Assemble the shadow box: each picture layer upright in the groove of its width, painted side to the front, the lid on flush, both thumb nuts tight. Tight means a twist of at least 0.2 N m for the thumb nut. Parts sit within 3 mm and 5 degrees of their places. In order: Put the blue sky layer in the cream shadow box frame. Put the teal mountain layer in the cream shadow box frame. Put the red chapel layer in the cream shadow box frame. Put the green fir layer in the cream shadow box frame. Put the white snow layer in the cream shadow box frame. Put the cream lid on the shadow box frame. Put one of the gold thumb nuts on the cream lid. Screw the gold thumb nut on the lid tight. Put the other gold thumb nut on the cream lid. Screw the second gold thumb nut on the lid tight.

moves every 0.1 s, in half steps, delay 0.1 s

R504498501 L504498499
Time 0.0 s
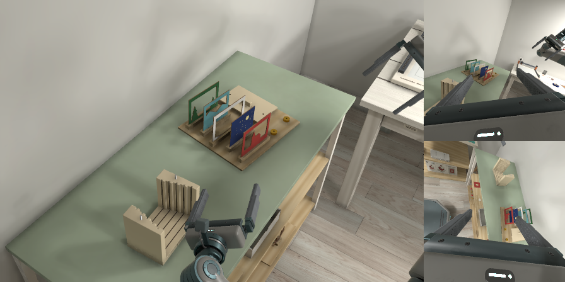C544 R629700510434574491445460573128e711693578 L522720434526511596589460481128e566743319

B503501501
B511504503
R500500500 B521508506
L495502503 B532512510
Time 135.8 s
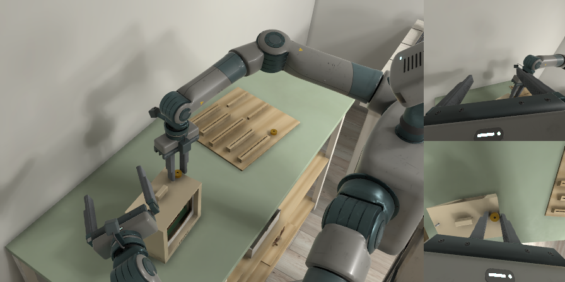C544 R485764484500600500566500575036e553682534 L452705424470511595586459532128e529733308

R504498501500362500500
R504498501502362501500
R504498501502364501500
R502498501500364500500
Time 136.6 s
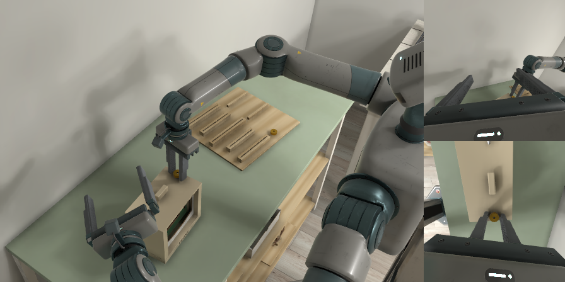C544 R485764484499600500413499550036e553688535 L452705424470511595586459532128e529733308

R504498499500362500500
R502498501502362501500
R502498501502362501500
R502498501502362501500
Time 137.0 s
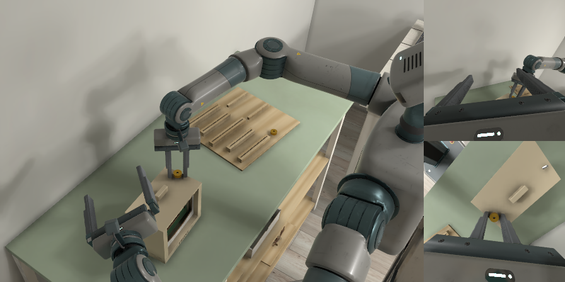C544 R485764484499600500402499479036e553689536 L452705424470511595586459532128e529733308

R504498501500362500500
R504498501500362500500
R504498501500362500500
R504498499502364501500
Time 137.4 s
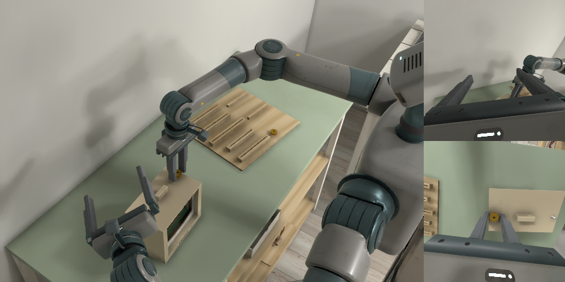C544 R485764484499600500450499413036e553691536 L452705424470511595586459532128e529733308

R504498501502380501500
R504498501502400501500
R502498501500436500500
R502498501500468500500
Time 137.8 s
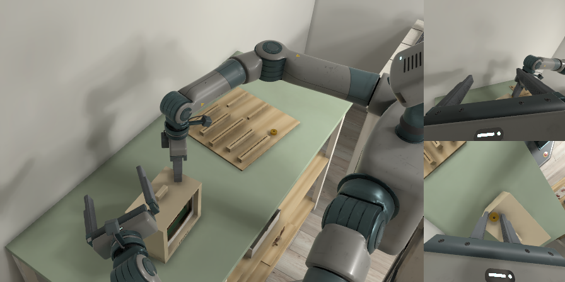C544 R485764484500600500521500402036e553692536 L452705424470511595586459532128e529733308

hold
R504498499500498500464
hold
hold
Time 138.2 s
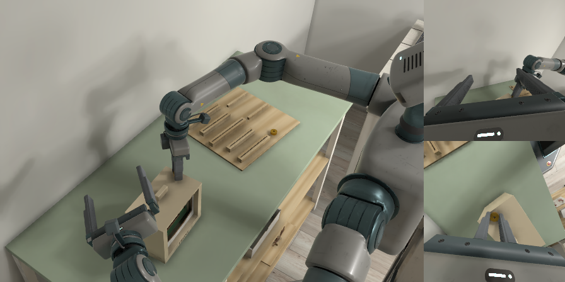C544 R485764484500600500525500403024e553692536 L452705424470511595586459532128e529733308

hold
R504496499500502500500
R504498499500536500500
R504498499500580500500e498494493
R504498499500614500500
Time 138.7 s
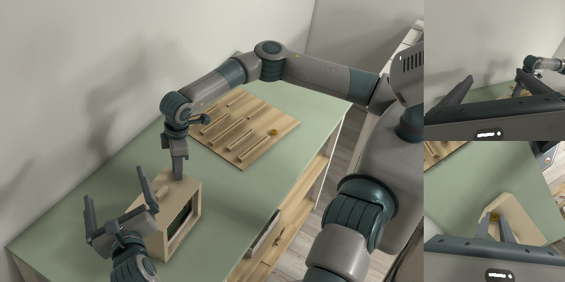C544 R485764484500600500515500401024e553692536 L452705424470511595586459532128e530733308

R504498499498630499500
R504498499498634499500
R502498499498634501500
R502498499498634501500
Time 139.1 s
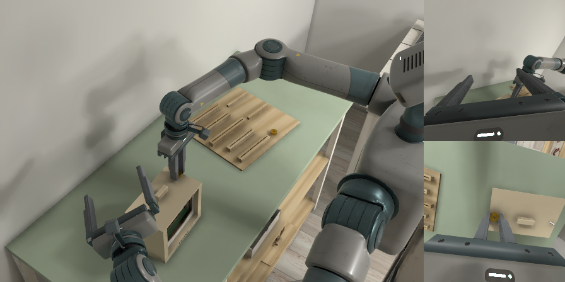C544 R485764484500600500442500419024e553690536 L452705424470511595586459532128e530733308

R502498499498634501500
R502498499498634501500
R502498499498632501500
R502498499499632502500
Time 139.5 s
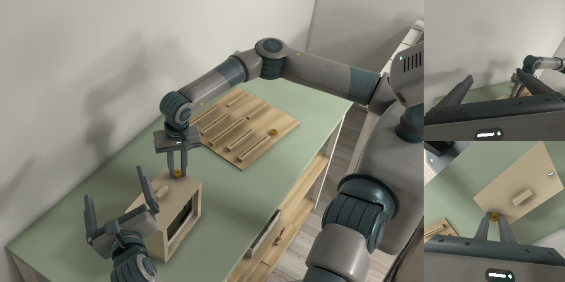C544 R485764484500600501400500496024e553689535 L452705424470511595586459532128e530733308

R502498499499632502500e501488496
R501498498499634502500
R501498498499634502500
R501498498499634504500
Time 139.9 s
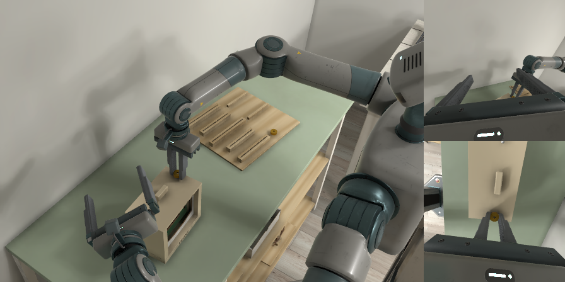C544 R485764484500600501428500569024e553687535 L453705424471511595586459532128e529733308

R501498498499634504500
R501498498499634502500
R501498498499632502500
R500498500499632502500
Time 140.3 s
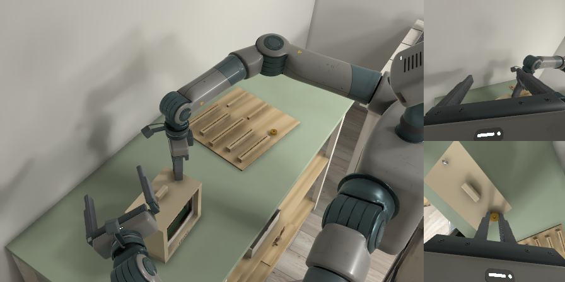C544 R485764484500600500500500600024e553685535 L453705424470511595586459532128e529733308

R500498500499632502500
R500498500499634502500
R500498500499634502500
R500498500499634502500e499478489
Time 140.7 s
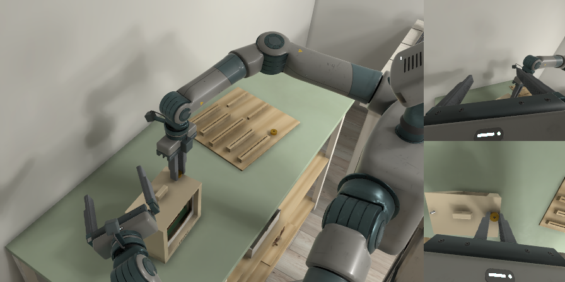C544 R485764484500600500564500577024e553684534 L453705424470511595586459532128e529733308

R502498501499632502500
R502498501500620500500
R502498501500602500500
R502498501500580500500
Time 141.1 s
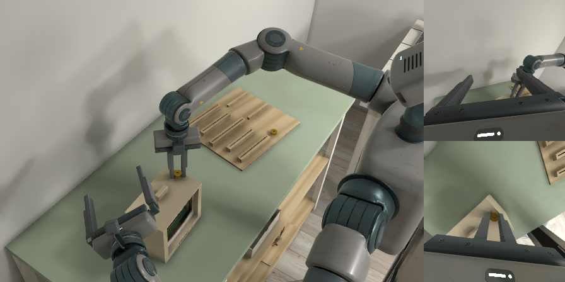C544 R485764484500600500600500504024e553679533 L452705424470511595586459532128e529733308

R502496501500564500500
R502496501500544500500
hold
hold
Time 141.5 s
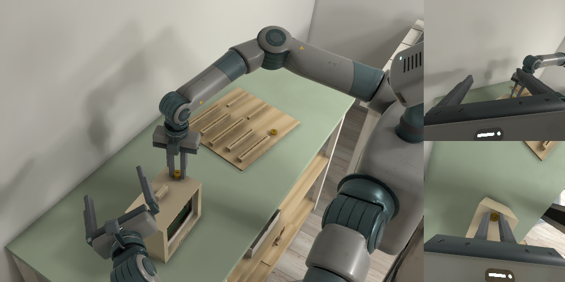C544 R485764484500600500597500477024e553678532 L452705424470511595586459532128e529733308

hold
hold
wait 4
R502496501499502502518
hold
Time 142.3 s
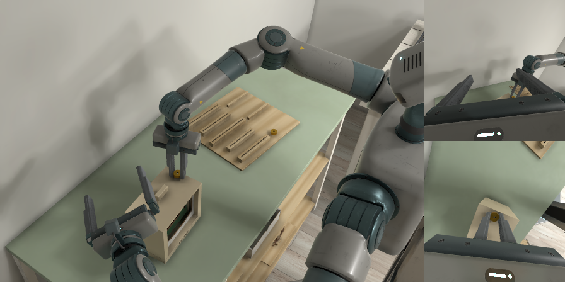C544 R485764484500600500597500475029e553678532 L452705424470511595586459532128e529733308

hold
R504498501502502501500
hold
hold
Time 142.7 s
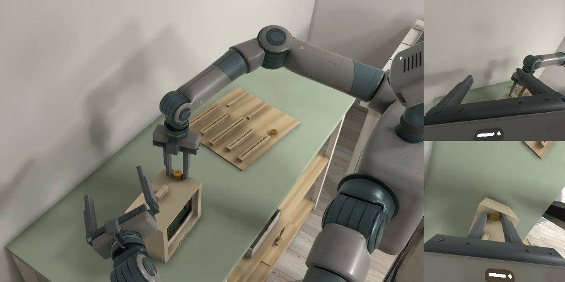C544 R485764484500600500597500474042e553678533 L452705424471511595586459532128e529733308

hold
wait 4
R504478499
R504454499
R504430501
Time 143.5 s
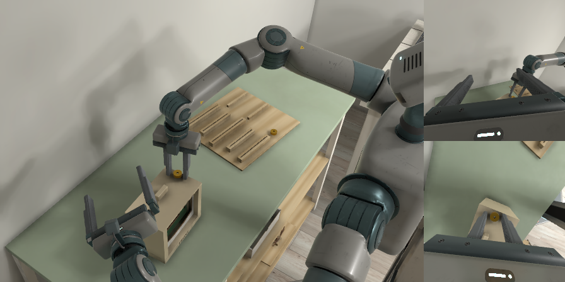C544 R485762484500600501596500474042e553676532 L452705424470511595586459532128e529733308

R504420501
R504424501
R502434501
R504452501
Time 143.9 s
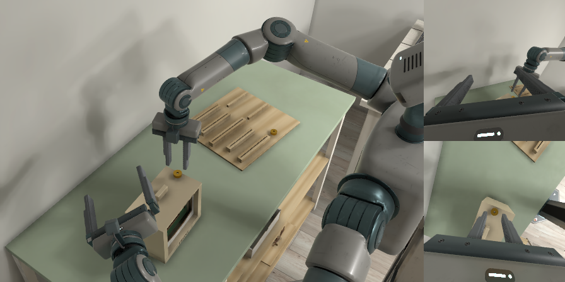C544 R485750484500600501596501474042e555669532 L453705424471511595586459532128e530733308

R504466501
hold
R502490501
hold
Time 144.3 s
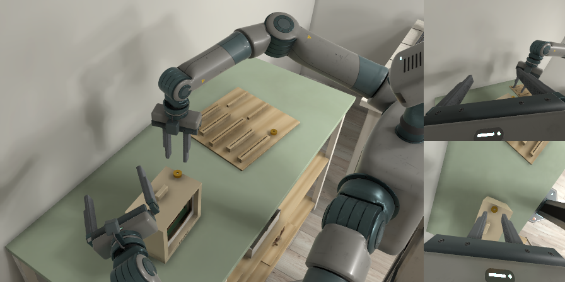C544 R485744484500600501596500474042e556667532 L452705424470511595586459532128e529733308

hold
hold
B500502505
B500507519
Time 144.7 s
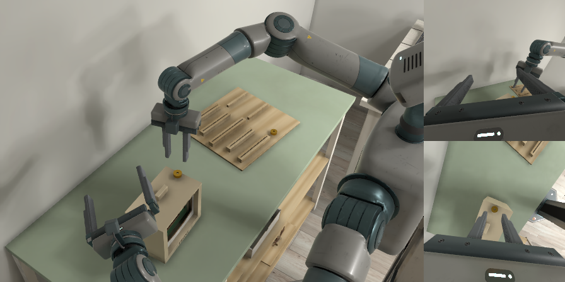C544 R485744483500600500597500474042e555667531 L452705423470512595586459532128e530733307

B500514537
B501519548
B501520550
R502498499500500500500 B500517541
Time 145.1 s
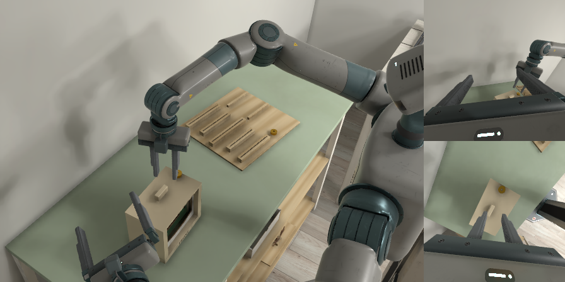C544 R477744461500600500599500485042e544667519 L451705398460511591582459541128e539733295

B500509523
hold
hold
hold
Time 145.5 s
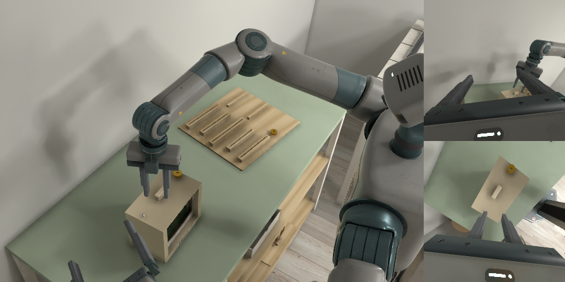C544 R473744449500600501600500491042e535667509 L452705385455511588579459546128e547733284

hold
hold
hold
hold
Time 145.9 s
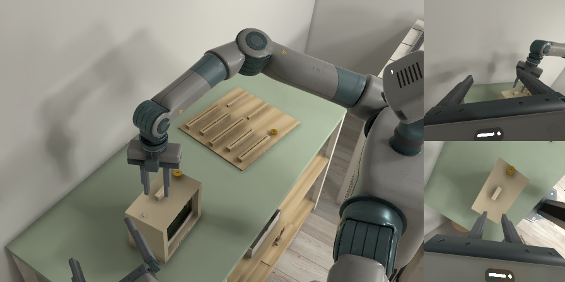C544 R473744449500600500600500491042e535667509 L451705384455511588579459546128e548733284

hold
hold
hold
hold
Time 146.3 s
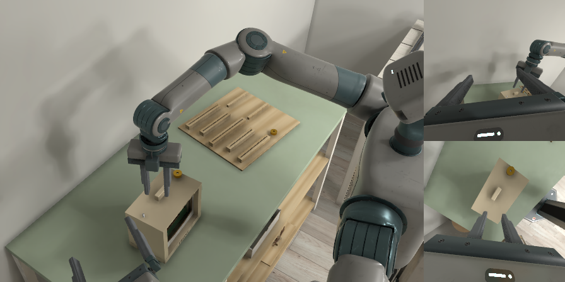C544 R473744450500600500600500490042e535667509 L452705385455512588579459546128e547733284

hold
R515496514500494500500
R528496533500486500503
R547502561500474500500
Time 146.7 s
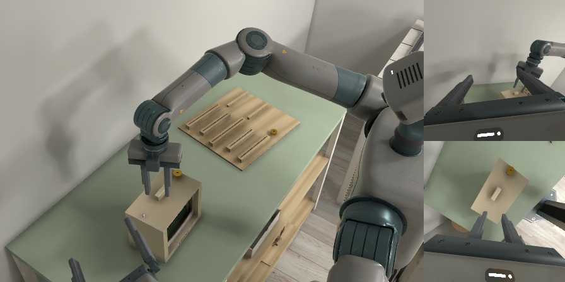C544 R475744451500600500600500494045e536666512 L452705385455511588579459546128e547733284

R565512580500466500500
R575522596500460500500
R582528602500460500500
R584530602500458500500
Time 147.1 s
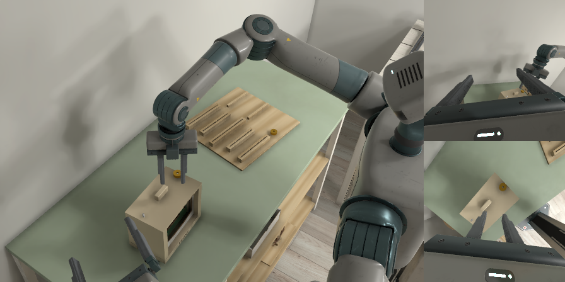C544 R485747464499600500599501513045e540666525 L452705385455511588579459546128e547733284

R584532602501460498500
R584532602501460498500
R582532602501460498500
R584532602501458498500
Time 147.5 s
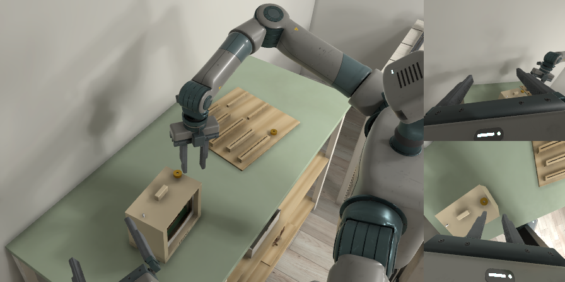C544 R501753484499600500592501540045e553669550 L452705385455511588579459546128e547733284

R584534602501458498500
R584534602501460498500e579526588
R582534602501460498500e586524586
R582532602500460500500e590524579
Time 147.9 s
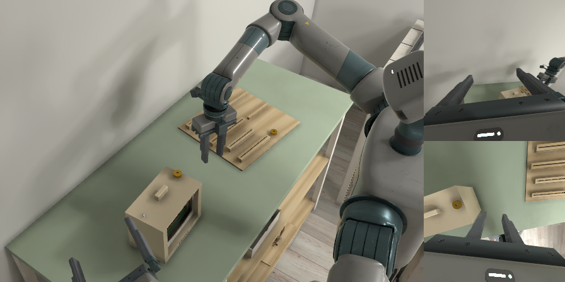C544 R513759500499600500581500559045e564673563 L452705385455511588579459546128e547733284

R582534602500460500500e597526577
R582534602500460500500
R582534602501460498500
R584534602502460499500
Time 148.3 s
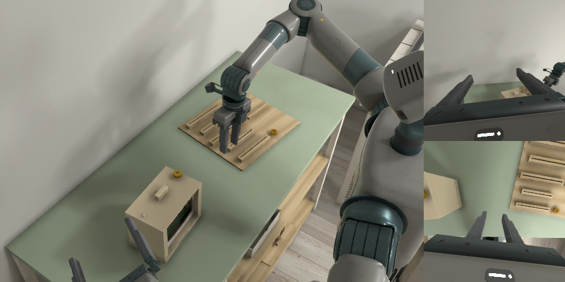C544 R527765518499600500564501577045e581677577 L452705385455511588579459546128e547733284

R582534602502460499500
R582534602500458500500e618528547
R582534602500458500500e620526539
R581534603500460500500e625526535
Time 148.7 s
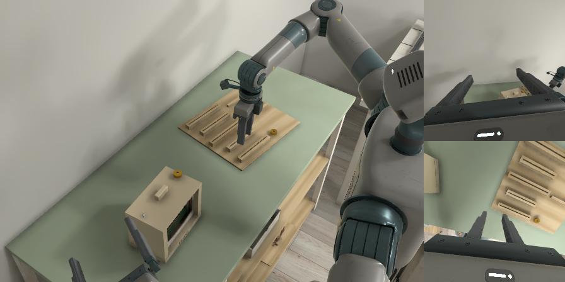C544 R543772538500600500540500592045e608684590 L452705385455511588579459546128e547733284

R582536602502460501500
R582536602502460501500
R582538600502458499500
R580540599501458498500
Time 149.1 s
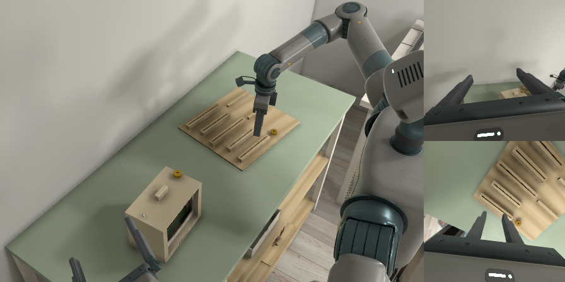C544 R557778556499600500516500599045e630690594 L452705385455511588579459546128e547733284

R577542596501458498500
R571544588502460501500
R562542577502460501500
R548542559502466501500
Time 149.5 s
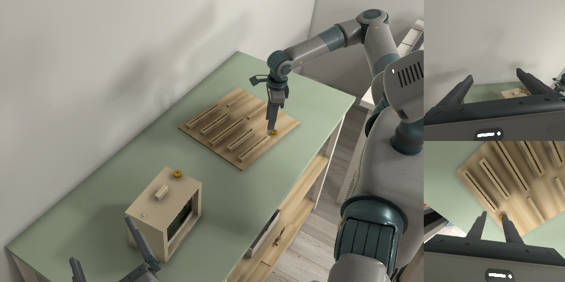C544 R568785570500600500495500600045e644694594 L452705385455511588579459546128e547733284

R534538543500474500500e531508494
R520536524500484500500e511504499
R509530511e498502501
R504522501
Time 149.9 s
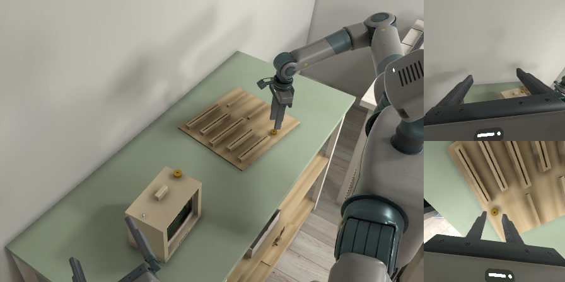C544 R573792577500600499480500598045e652696593 L452705385455511588579459546128e547733284

R501512498
hold
hold
hold
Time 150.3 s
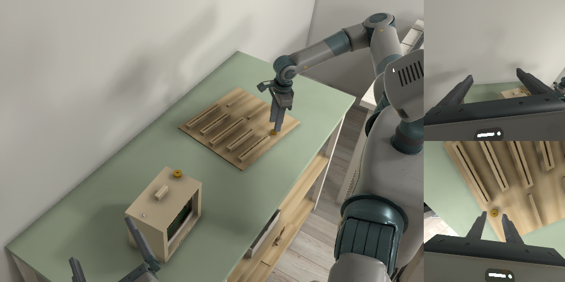C544 R573794577500600500479500598045e652697593 L452705385455511588579459546128e547733284

hold
hold
R501500498
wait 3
R501516498
R501532498
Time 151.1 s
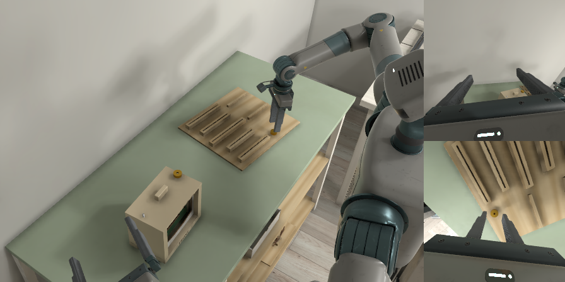C544 R573795577500600500479500598045e651697593 L452705385455511588579459546128e547733284

R501540498
R502536501
R502528501
R502520501502500501500
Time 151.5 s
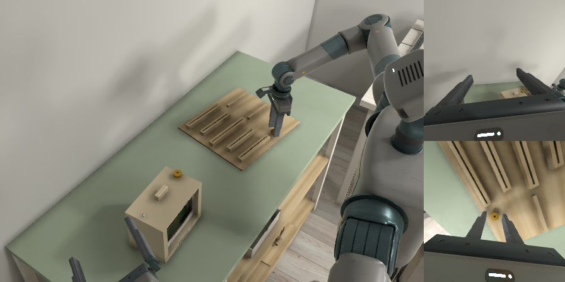C544 R573801577500600500479500598045e649698593 L452705385455512588579459546128e547733284

hold
R501504498
hold
R501498498500500500460
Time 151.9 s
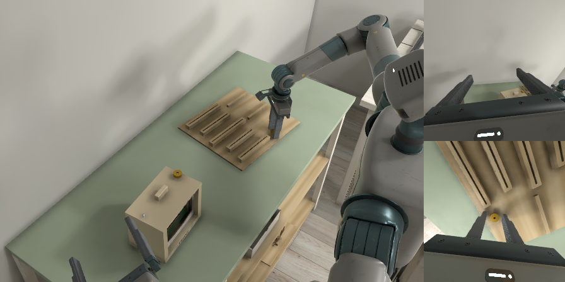C544 R573804577500600500479500598045e648699593 L452705385455511588579459546128e547733284

R502498501500500500460
R502498501500500500472
hold
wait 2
R499476496500492500500
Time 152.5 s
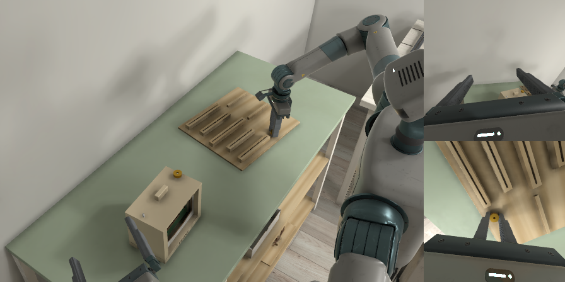C544 R573803577500600500479500598025e648699593 L452705385455511588579459546128e547733284

R494452490500480500500
R478430473500466500500
R465424455500454500500e466472503 Le499498498
R445424435500448500500e432464504
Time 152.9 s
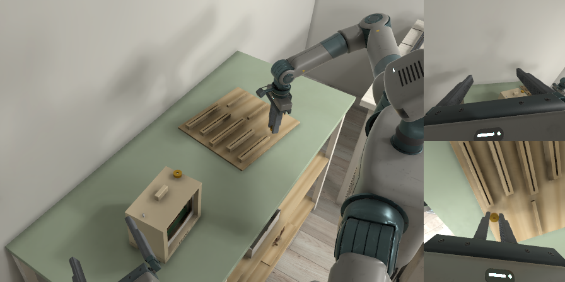C544 R570794573500600500463499593025e647696594 L452705385455511588579460546128e547733284

R433430419501446498500
R424438408501446498500
R419446403500446500500
R418452400498446499500
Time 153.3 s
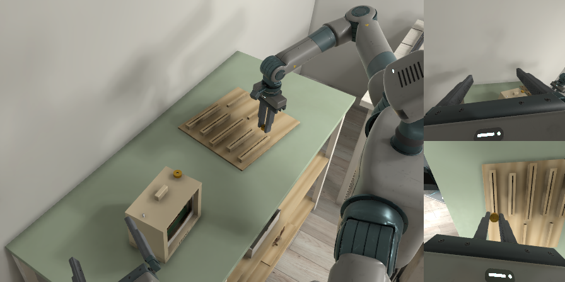C544 R559784560500600501438499578025e635691594 L452705385455512588579459546128e547733284

R418456400498446499500e372466481
R416462400498446499500e367464471
R414464399499446502500
R414466399499446502500
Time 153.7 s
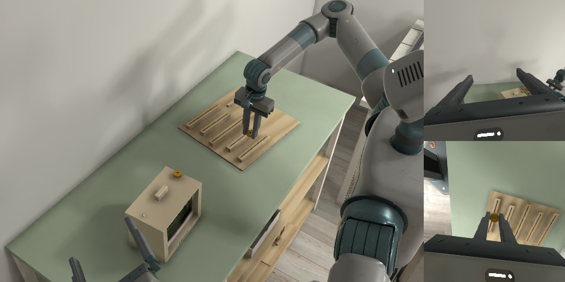C544 R542776541501600501414500550025e606684589 L452705385455512588579459546128e547733284

R416466398499444502500
R416466398500446500500e375478442
R416468398500446500500e379476435
R414468399498446499500e383478428
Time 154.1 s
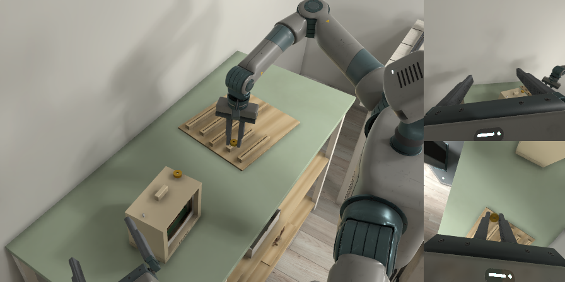C544 R528771525500600501403500523025e590681583 L452705385455511588579459546128e547733284

R414468399498446501500e394482427
R416466400499446502500
R416466400499446502500
R416466400499444502500
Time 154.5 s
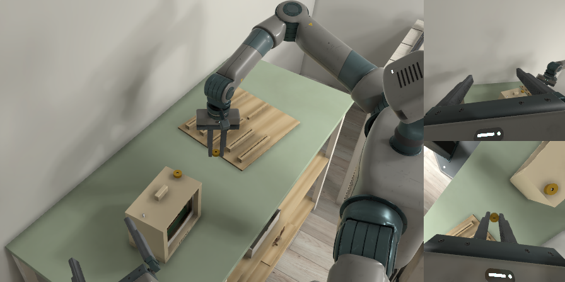C544 R511765505501600501401501486025e566677566 L452705385455511588579459546128e547733284

R416468400499444502500
R416468400499446502500e417496404
R416468400499446502500e419498397
R416466400499446502500e424498392
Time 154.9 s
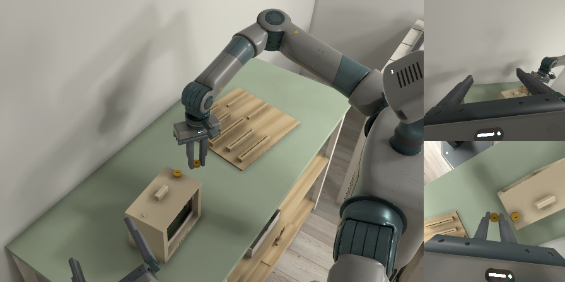C544 R495759487500600501411501454025e551676550 L452705385455511588579459546128e548733284

R416468400499446502500e429504389
R416470400499446502500e433504382
R416472400499446502500
R414474399499446502500
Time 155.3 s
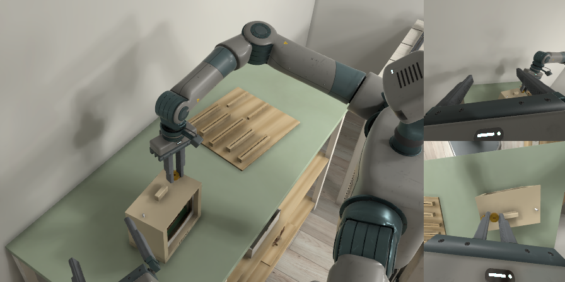C544 R482755472501600501428501431025e542676535 L452705385455511588579459546128e547733284

R416480400499446502500
R420488405499444502500
R430498416501446502500
R443508435501454502500
